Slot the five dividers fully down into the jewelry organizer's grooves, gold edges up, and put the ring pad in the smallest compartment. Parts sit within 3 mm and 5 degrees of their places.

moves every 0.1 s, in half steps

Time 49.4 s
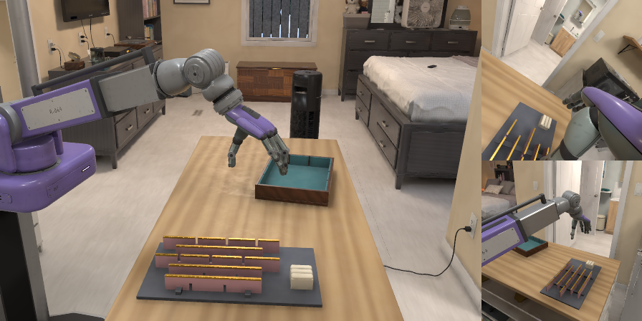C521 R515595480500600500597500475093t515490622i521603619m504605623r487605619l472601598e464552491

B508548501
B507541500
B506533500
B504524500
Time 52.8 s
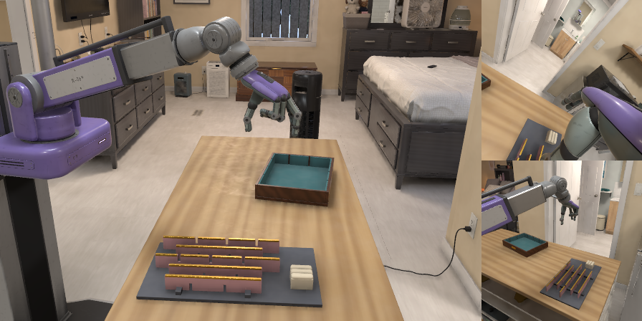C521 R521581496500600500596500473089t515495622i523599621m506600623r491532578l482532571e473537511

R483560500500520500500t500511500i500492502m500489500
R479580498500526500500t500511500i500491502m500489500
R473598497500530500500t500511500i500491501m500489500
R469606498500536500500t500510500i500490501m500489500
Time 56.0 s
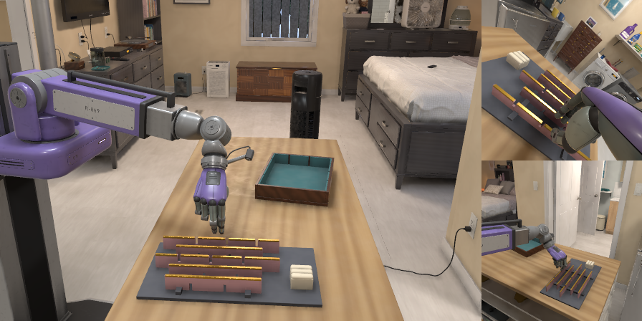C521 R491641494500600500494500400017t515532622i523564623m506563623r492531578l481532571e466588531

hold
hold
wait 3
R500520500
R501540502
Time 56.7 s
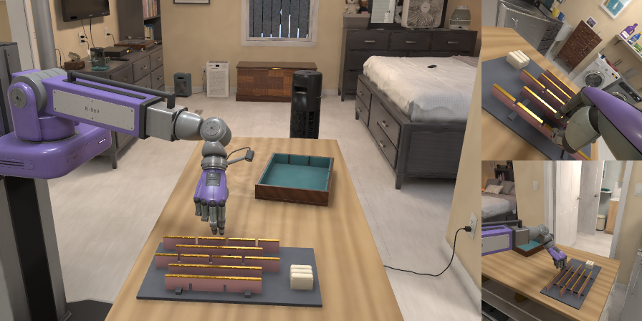C521 R491641494500600500494500400017t515532622i523564623m506563623r492531578l481532571e466588531

R501550502500502500500
R500542500t500503499i500499500m500499500
R499530498t500506499i500496499m500496500
R499522498m500496500
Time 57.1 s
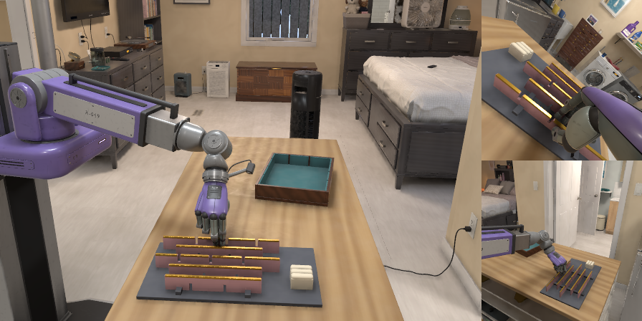C521 R491650494500600500493500400010t516536622i523561622m506561623r492531578l481532571e467595531

Rm500496500
Rt499503500m500496500
Rm500496500
Rt500503500m500495500
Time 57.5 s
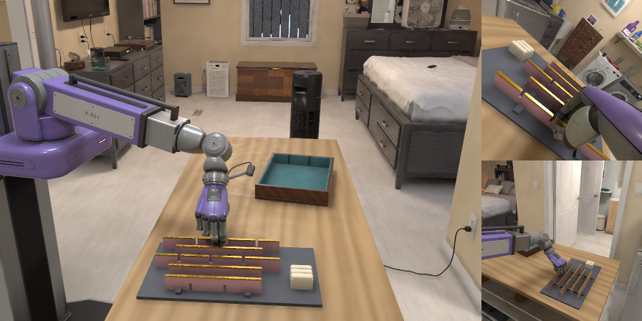C521 R491651494500600500493500400005t515538622i523560622m506557623r492531578l481532571e467596530

Rt500499500m500499500
Ri500502501m500501500
Rt501508497m500496498r500500499l501500499
Rt502516494i499497499m499491496r500499496l502499497
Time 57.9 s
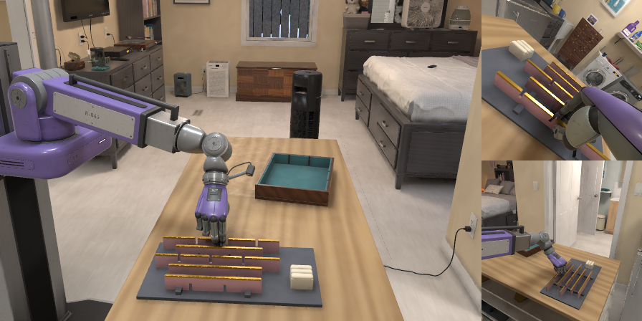C521 R491651494500600500493500400004t515540621i523561623m507556623r492531578l482532570e467596530

Rt503520491i499492498m499488495l502499496
Rt502517492m499488494r500499496l502499496
Rm499486493r500499496l502499496
Rt501508497i500498499m499493497r500500499l501500499
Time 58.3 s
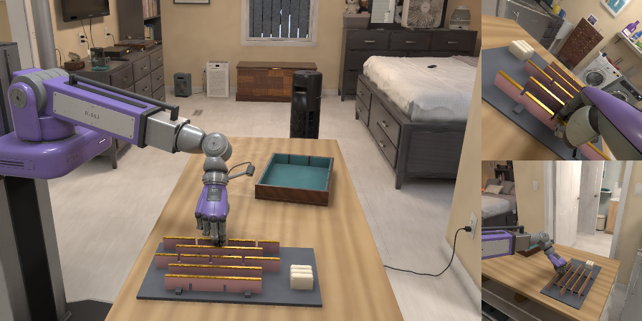C521 R491651494500600500493500400000t515542621i523558622m507556623r492530573l484530564e467596530

Rt500500501i500501500m499500500r500500502l499500502
Rt500499500m500501500
Ri500501500m500501500
Rt500500499i500501500m500501500l500501501
Rt500499500i500502500m500501500
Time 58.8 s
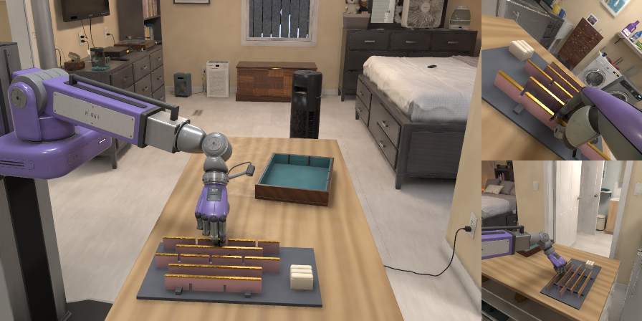C521 R491651494500600500493500400004t515540621i523559622m506559624r492530576l482531567e467596530

Rt500496499i500504500m500504499
Rt500497500i500503500
Rt500495501i500503501m500504500r500501501l500500502
Rt500496501i500502501l500501502
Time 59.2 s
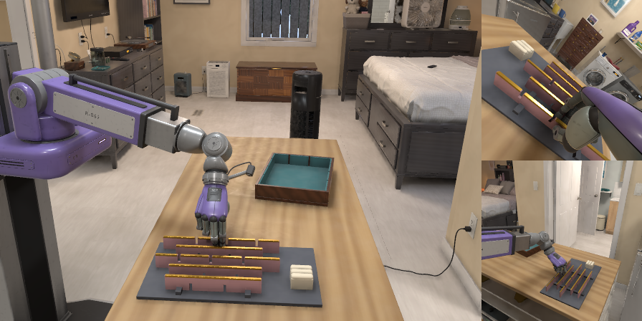C521 R491651494500600500493500400011t515536621i523563622m506563623r492530576l482531567e467596530

Rt500501501i501502501m500495500r499501502l500501503
Rt500504500i501498500
Ri500496499m500494499
Rt500504500i500496499m500494499
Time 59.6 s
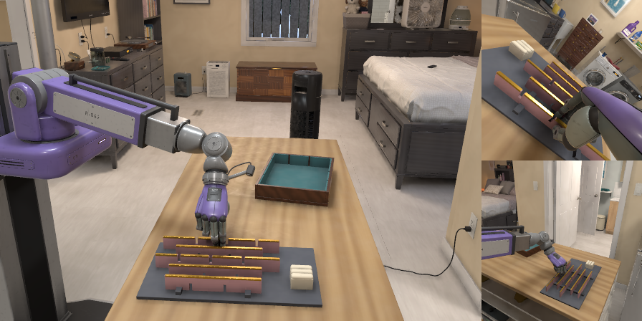C521 R491651494500600500493500400007t515538622i524562623m506558623r491531578l482532570e467596530

Rt500503500m500495500
Rt500498500m500501500
Rm500501500
Rt500499500
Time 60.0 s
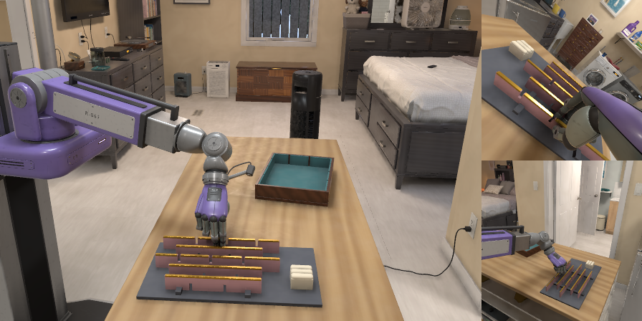C521 R491651494500600500493500400006t515537622i524560622m506556623r491531578l482532570e467596530

hold
Rt500501500i500504501m500499500
Rt501509497i499501500m500495498r500500498l501500499
Rt500502500i500503501m500498500r500500499l500501501
Rt500499500i500498500m500499500
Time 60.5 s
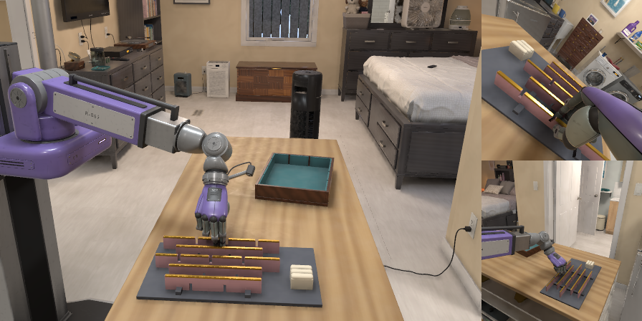C521 R491651494500600500493500400005t515539622i523562622m507556623r491531578l482532569e467596530

Ri500497500
Ri500495499
Ri500496499
Ri500496499
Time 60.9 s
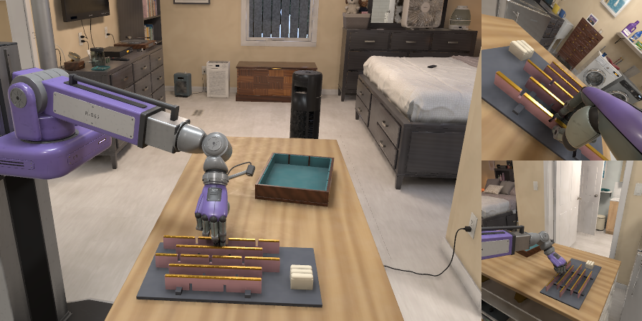C521 R491651494500600500493500400005t515537622i524558622m507556623r491531578l481533570e467596530

Ri500501500
hold
hold
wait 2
Rt500504499i500503501m500497499l501500500
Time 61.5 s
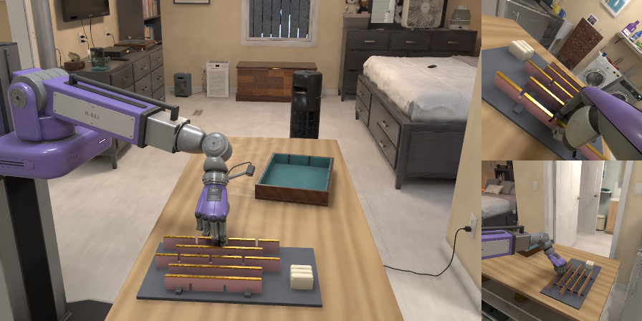C521 R491651494500600500493500400006t515537622i524559622m507556623r491531578l481533570e467596530

Rt501512496i499499500m499493497r500499497l501499498
Rt502519492i499494498m499489495r501499496l502499496
Rt502519491i499493498m499488494r501499496
Ri499495498m499487493r500499496l502500496
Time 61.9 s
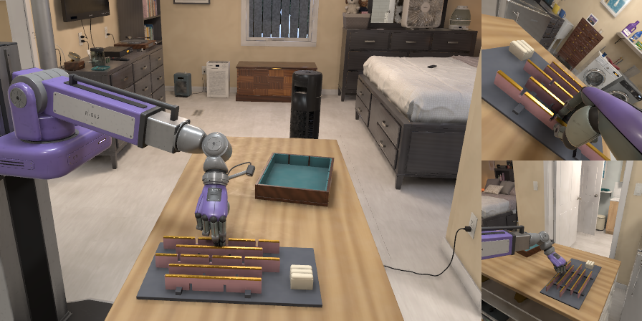C521 R491651494500600500493500400000t515541621i523557621m508555623r492530575l483531566e467596530

Rt502517492i499496499m498486493r500499496l501499496
Rt501509497i500498500m498493497r500500499l500500499
Rt499500500i501500500m499500500r500501502l499500502
Rt499500500i500501500m499501500
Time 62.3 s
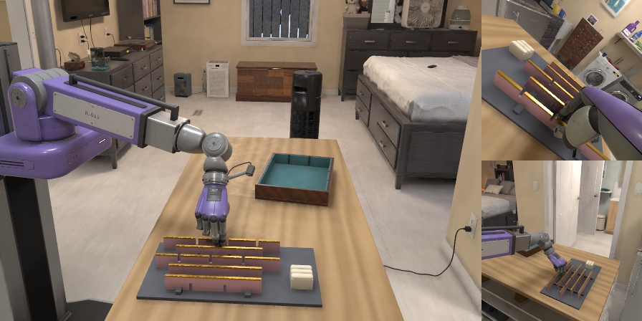C521 R491651494500600500493500400001t516540621i523557622m508556624r492530573l483531564e467596530

Rt499499500i500501500
Ri500502500m499501500
Rt500499499i500504500
Rt500496499i500505500m500504499
Rt500497500i500502500
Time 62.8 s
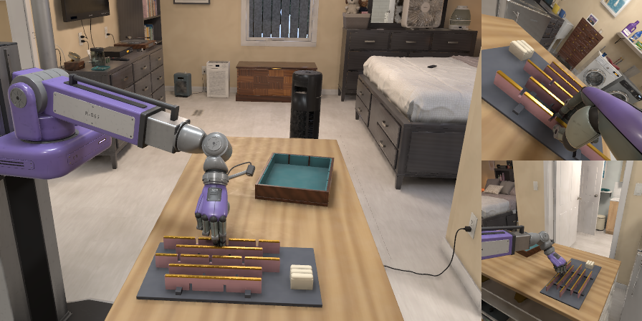C521 R491651494500600500493500400006t515538621i523560622m507558624r492531575l482531566e467596530

Rt500496500i500501500m500504499r500500501l500501502
Rt500497501i500502501m499504500r500500502l500501503
Rt500502501m499495500r500501503l500501504
Rt500504501i500499500m499495500
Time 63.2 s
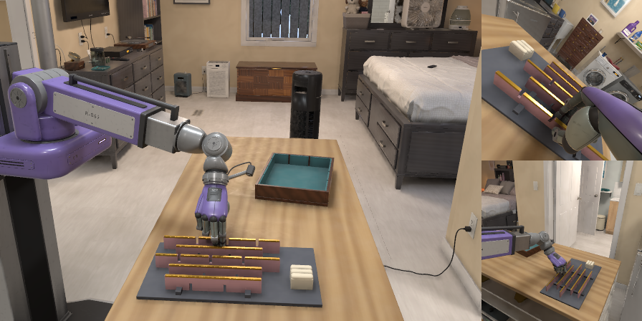C521 R491651494500600500493500400014t515534622i523564623m507562623r492531577l482532569e467596530

Ri500496500m500495500
Rt500504500m500495500l500500501
Rt500504500m500495500
Rt499500500i500497500
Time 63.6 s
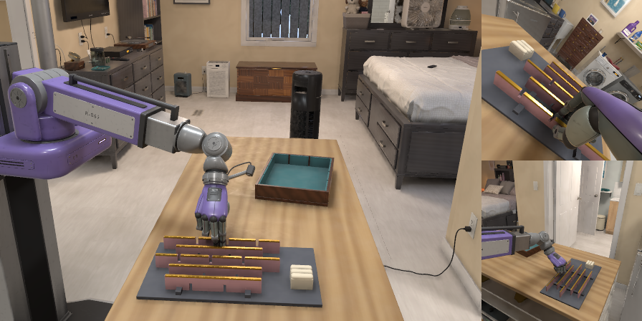C521 R491651494500600500493500400005t515538622i523560622m507556623r492532578l482532570e467596530

Ri500496499m500500499
Rt500500499i500496499
Ri500497499
hold
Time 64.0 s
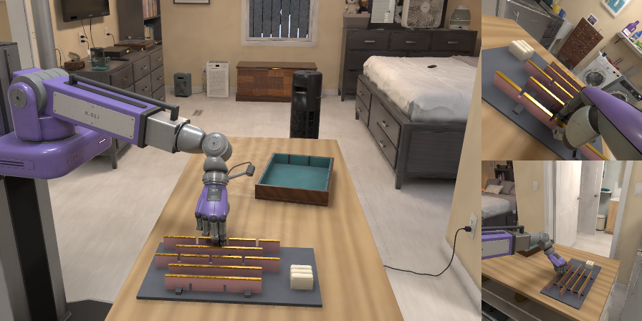C521 R491651494500600500493500400004t515537622i523556621m507556623r492532578l482532570e467596530

Ri500503501
hold
hold
Ri500498499
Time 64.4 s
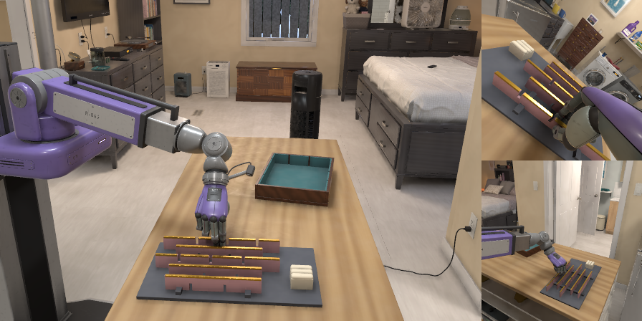C521 R491651494500600500493500400005t515537622i523559622m507556623r492532578l482532570e467596530

Ri500496499
Ri500499500
Ri500503501
Ri500501500
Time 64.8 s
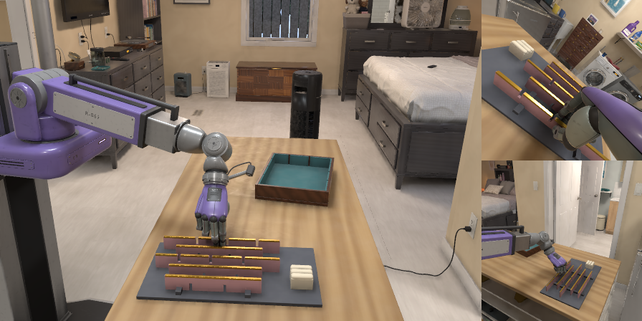C521 R491651494500600500493500400005t515537622i523558622m507556623r492532578l482532570e467596530

Ri500497499
Ri500497499
Ri500502501
hold
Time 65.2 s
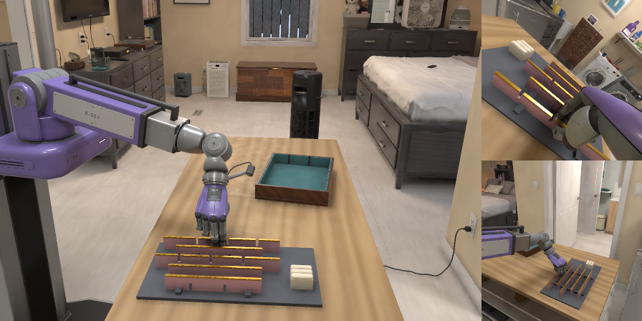C521 R491651494500600500493500400005t515537622i524558622m507556623r492532578l482532570e467596530

hold
Ri500498499
Ri500496499
Ri500499500
Ri500503501
Ri500501500
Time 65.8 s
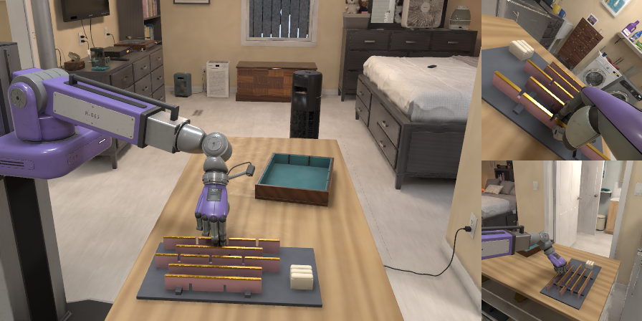C521 R491651494500600500493500400004t515537622i524557622m507556623r492532578l482532570e467596530

Ri500497499
Ri500497499
Ri500502501
hold
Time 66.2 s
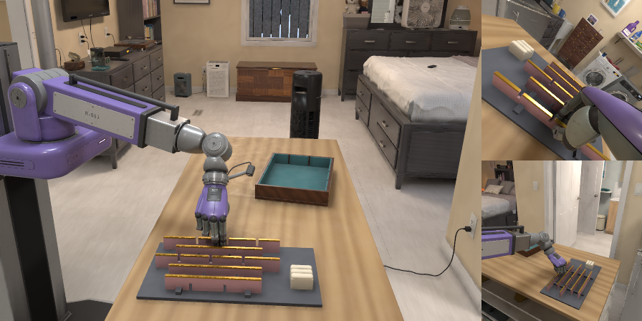C521 R491651494500600500493500400004t515537622i524556621m507556623r492532578l482532570e467596530

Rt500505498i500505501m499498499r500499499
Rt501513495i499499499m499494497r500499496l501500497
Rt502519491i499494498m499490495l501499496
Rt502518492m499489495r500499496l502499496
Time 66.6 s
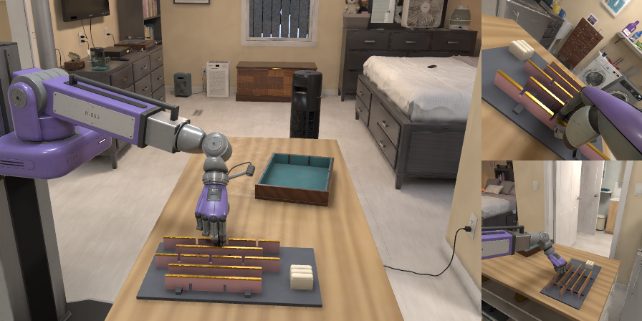C521 R491651494500600500493500400001t515541621i523558621m506556623r492531576l482532568e467596530

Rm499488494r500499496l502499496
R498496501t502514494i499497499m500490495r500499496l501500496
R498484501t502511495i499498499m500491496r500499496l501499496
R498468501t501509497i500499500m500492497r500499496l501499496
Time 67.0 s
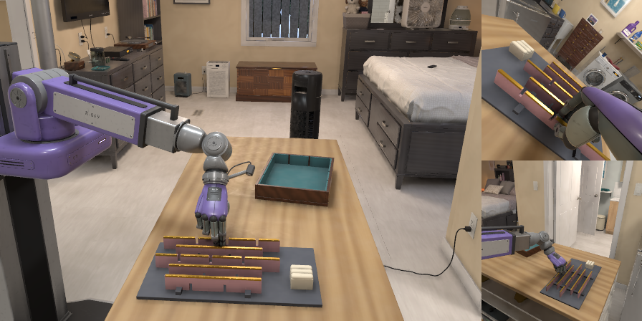C521 R491651494500600500493500400000t515541620i523557621m507556623r492530572l483531563e467596531

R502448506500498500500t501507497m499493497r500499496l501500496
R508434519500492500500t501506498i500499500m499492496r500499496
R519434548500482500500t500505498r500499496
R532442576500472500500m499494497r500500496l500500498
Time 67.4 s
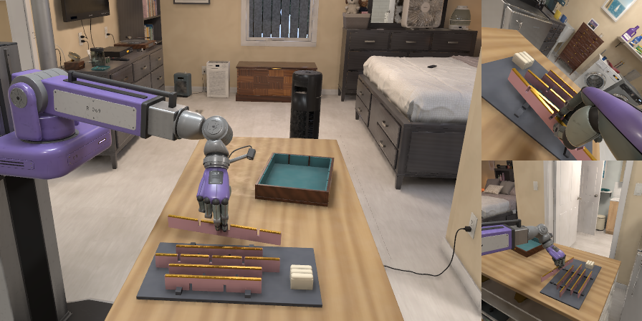C521 R493640497500600500498500400001t516541621i523559622m506555622r492528567l484531558e466587534

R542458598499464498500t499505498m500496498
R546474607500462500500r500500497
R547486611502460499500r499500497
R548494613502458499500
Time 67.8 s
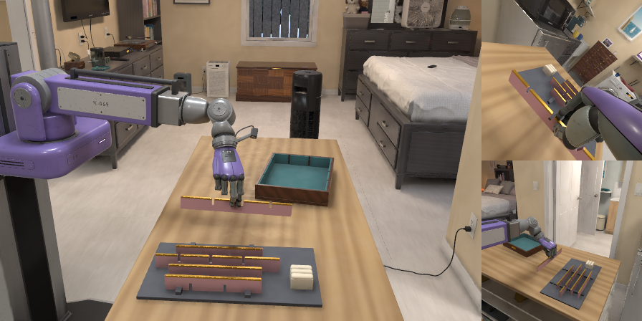C521 R501634514500600499518499402002t516540621i523559622m507555622r492528565l484530556e468582548

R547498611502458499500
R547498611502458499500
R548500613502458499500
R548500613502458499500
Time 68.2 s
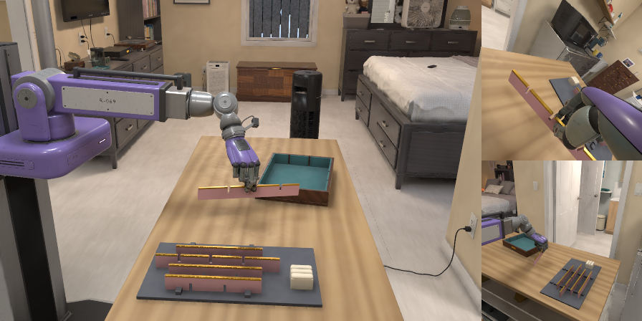C521 R511634538500600499547499412002t516540621i523559622m507555622r492528564l483530556e470582563

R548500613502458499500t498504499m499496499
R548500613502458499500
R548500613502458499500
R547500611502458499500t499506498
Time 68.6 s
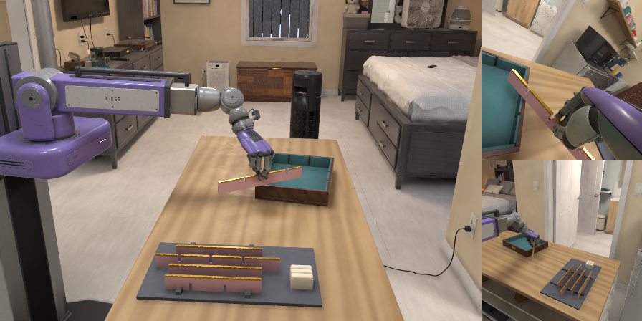C521 R521634559500600499569499427002t515540622i523559622m506555623r492528564l483530556e474582576

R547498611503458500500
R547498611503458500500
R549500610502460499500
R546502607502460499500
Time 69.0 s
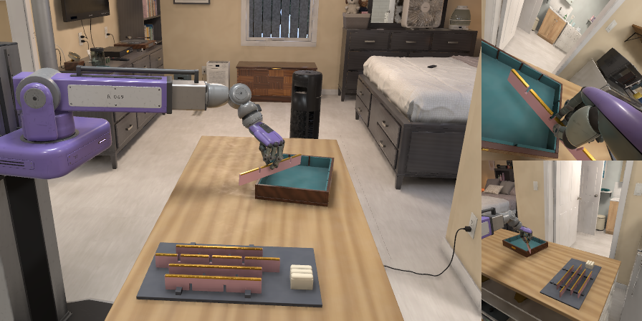C521 R530634580500600499586500448002t515540621i523559622m506555623r492528564l483530556e480582588

R542502598502464499500
R537502587502468499500
R531502571502474499500
R525504556503478500500
